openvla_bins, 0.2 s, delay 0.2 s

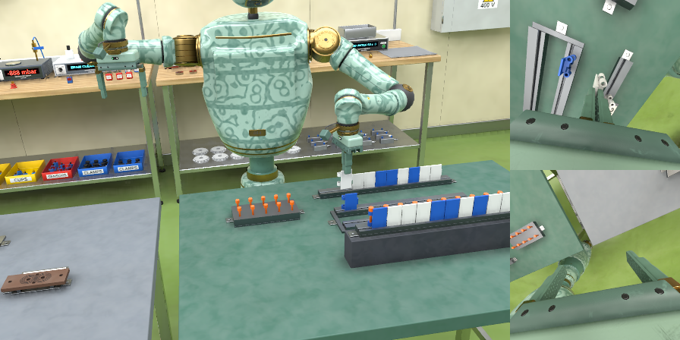R -385 -226 1422, 6 91 41, -100 3 8, 110. L 284 -2 1498, 6 91 40, -28 -37 88, 3. Camera 1590, -6 -91 -41

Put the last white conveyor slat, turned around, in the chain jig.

128 128 128 128 128 128 255 127 127 139 128 129 128 0
